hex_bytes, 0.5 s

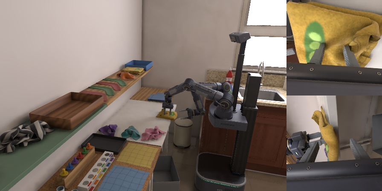R 411 920 2033, -97 24 10, 23 97 -8, 75. L 268 906 2020, 2 100 5, -95 0 31, 45. Base. Camera 1670, 0 33 94, 100 -1 0

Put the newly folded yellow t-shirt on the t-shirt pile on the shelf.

8047C591780080080052280080080080080080096F800800800
